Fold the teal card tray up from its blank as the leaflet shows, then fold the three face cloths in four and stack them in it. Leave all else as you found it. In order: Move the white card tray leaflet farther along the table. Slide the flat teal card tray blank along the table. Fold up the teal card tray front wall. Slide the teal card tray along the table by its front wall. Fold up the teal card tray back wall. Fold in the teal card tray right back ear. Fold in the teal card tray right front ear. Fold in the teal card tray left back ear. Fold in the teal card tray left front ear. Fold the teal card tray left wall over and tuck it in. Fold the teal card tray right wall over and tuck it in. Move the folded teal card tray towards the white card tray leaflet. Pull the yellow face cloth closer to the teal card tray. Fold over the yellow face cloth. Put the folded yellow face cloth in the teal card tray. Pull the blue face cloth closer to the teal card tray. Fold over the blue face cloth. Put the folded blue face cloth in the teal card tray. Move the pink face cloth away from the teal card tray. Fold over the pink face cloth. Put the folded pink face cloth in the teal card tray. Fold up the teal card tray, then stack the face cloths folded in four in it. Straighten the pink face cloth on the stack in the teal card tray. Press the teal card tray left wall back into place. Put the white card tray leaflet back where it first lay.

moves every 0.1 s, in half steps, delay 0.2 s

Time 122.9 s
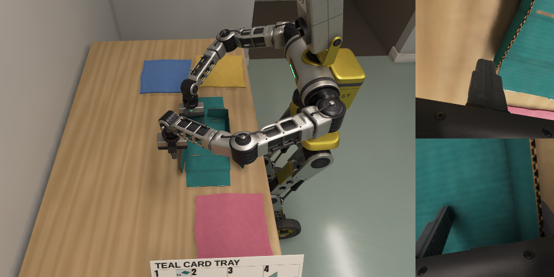C552 R485775483504597474400503494081e524702552 L470756428500600499600500506000e531690393

L501558498
L501556498
L503544499
L505532498
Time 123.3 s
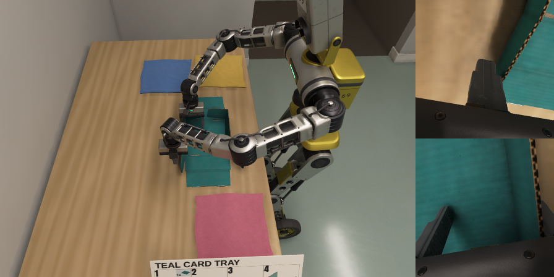C552 R485775483504597474400503494081e524702552 L470767428500600499600500505000e532697396

L515520496
L528514493
L537508493501500498500e513494462
L540504495
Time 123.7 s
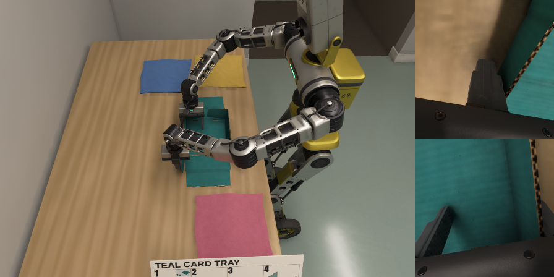C552 R485775483504597474400503494081e524702552 L473773428500600499600500505000e534699392

L541500502
L545500508
L543502516
L542502524
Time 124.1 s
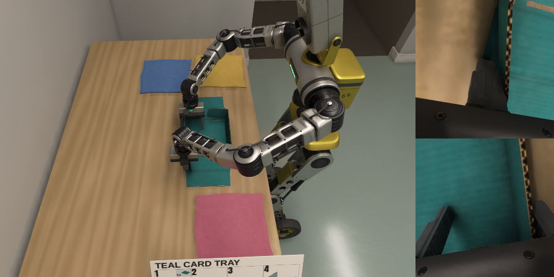C552 R485775483504597474400503494081e524702552 L482773428500600500600500505000e537698385

L538502531
L534502540
L526502548
L518502551
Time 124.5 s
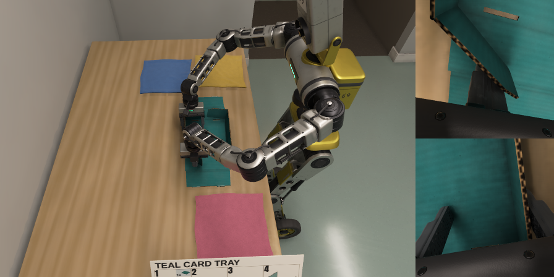C552 R485775483504597474400503494081e524702552 L491773434500600500600500505000e538698383

L510502549e487500527
L504502544e485498531
L496502542
L490502544
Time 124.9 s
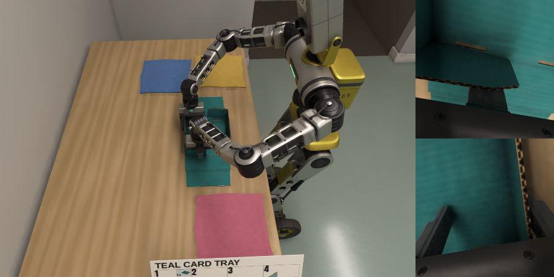C552 R485775483504597474400503494081e524702552 L495773444500600500600500505000e535699389

L482502542
L474502541
L467502537
L463500531
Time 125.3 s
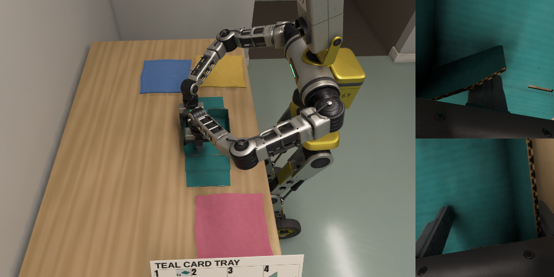C552 R485775483504597474400503494081e524702552 L492774454501600500600499505000e532700399

L468500520
L477502511
L487502505
L498502499
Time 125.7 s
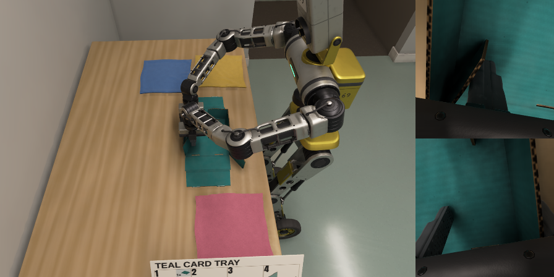C552 R485775483504597474400503494081e524702552 L486773460501600500600499505000e530700407

L521500483
L543500465
L543498452e514490433
L534496447e517488435
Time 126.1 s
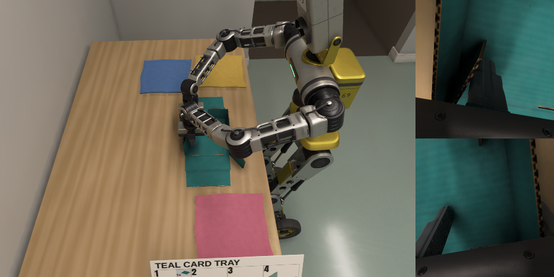C552 R485775483504596474400503494081e524702552 L488773458500600500600500505000e531700401

L519490445e516484443
L505482443e518484449
L491468438e519480451
L485460438e516474457
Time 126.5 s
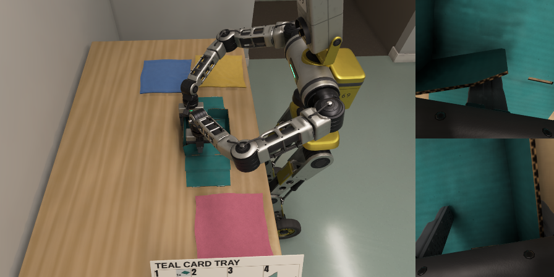C552 R485775483504597474400503494081e524702552 L495771446500600500600500505000e535697388

L496468456
L516478476
L533476482
L547472480
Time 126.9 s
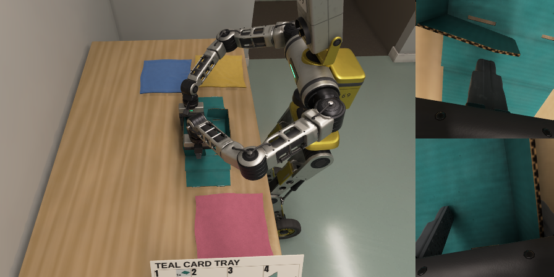C552 R485775483504597474400503494081e524702552 L495764435500600500600500505000e539693379

L560474484
L570478491
L578482495
L579486497
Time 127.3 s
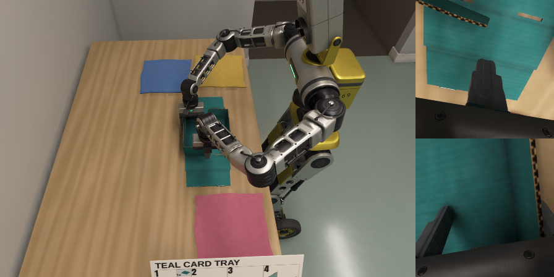C552 R485775483504597474400503494081e524702552 L507758432500600500600500505000e545690370

L580490500e523492475
L580496504e518494480
L578500513
L576502518
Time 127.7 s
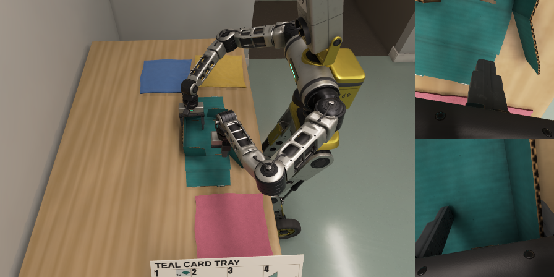C552 R485775483504597474400503494081e524702552 L525754432500600500600500505000e551688365

L565502522
L553504523
L538504518
L523502513
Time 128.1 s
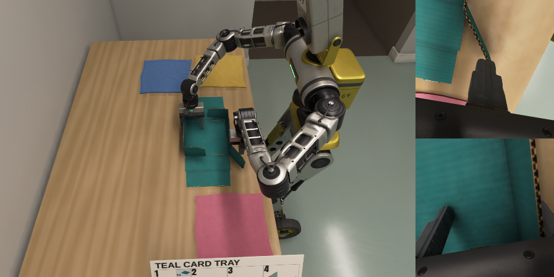C552 R485775483504597474400503494081e524702552 L541754436500600500600500505000e550691366

L510502507
hold
hold
hold
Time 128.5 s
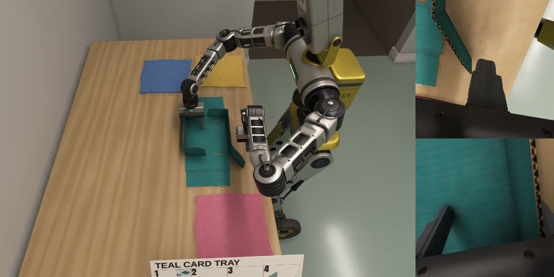C552 R485775483504597474400503494081e524702552 L545755438500600500600500505000e549692367

L497512501
L497526501
L497540501
L496548500
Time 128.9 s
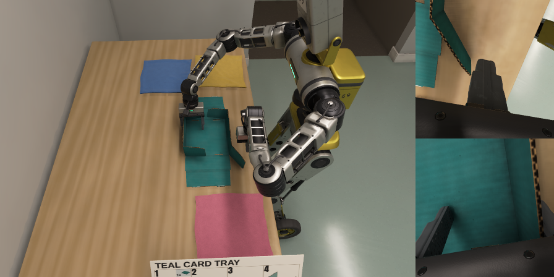C552 R485775483504597474400503494081e524702552 L545758439500600500600500505000e549693367

L494552499
L494550499
L495542497
L494530495e503506499
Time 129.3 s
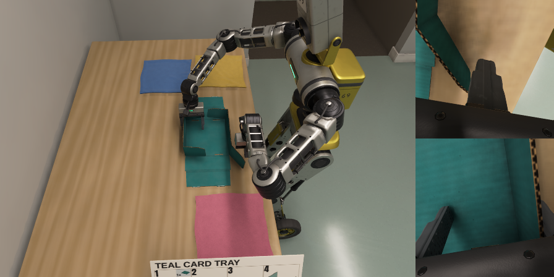C552 R485775483504597474400503494081e524702552 L544768438501600500600499505000e550699368

L486518487
L476510480
L466506473
L456502471
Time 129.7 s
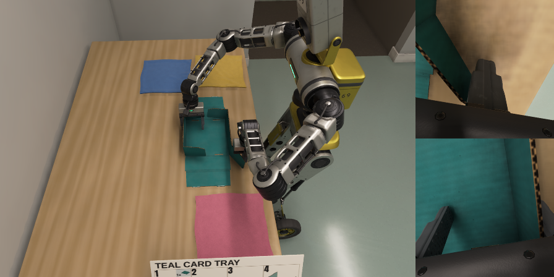C552 R485775483504597474400503494081e524702552 L542773436500600500600500505000e551699367

L452500475
L450500483
L449502491
L449502500
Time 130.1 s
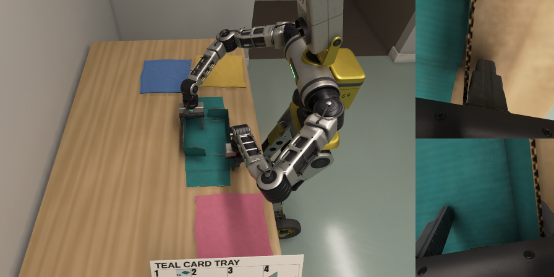C552 R485775483504597474400503494081e524702552 L532773430501600500600499505000e553697365

L449500509
L448500517
L452502526
L456502537e467498537
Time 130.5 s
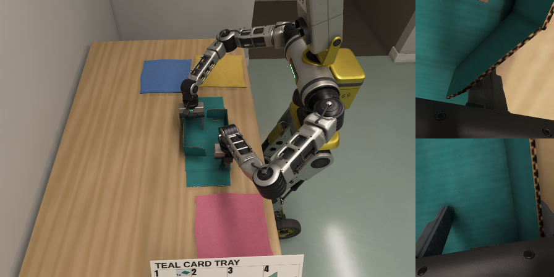C552 R485775483504597474400503494081e524702552 L521773432501600500600499505000e548697369

L463500546
L469500552
L479502550
L487502547
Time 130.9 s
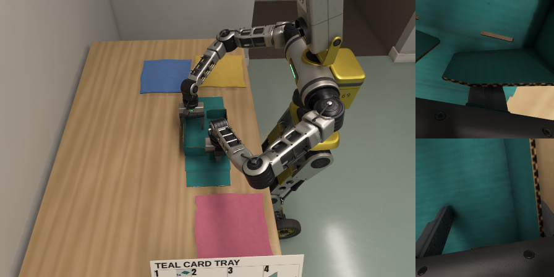C552 R485775483504597474400503494081e524702552 L513773440501600500600499505000e542697376

L496502547
L505502546
L514500546
L522500543
